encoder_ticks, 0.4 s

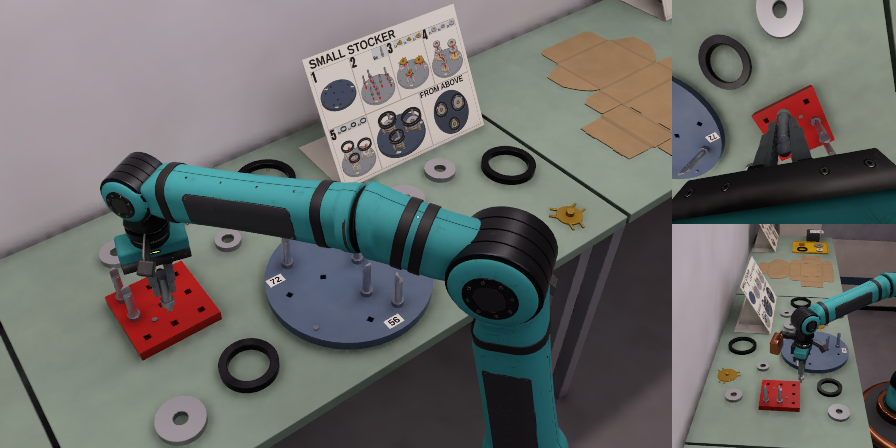R joints -53 6 93 0 80 46, 458 530 955, 0 0 -100, -12 99 1, 15. Camera -428 429 1899, 70 -16 -69, -24 -97 -2
1445,2119,3107,2051,2962,2571,15

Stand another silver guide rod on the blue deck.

1522,1986,3247,2047,2956,2731,0
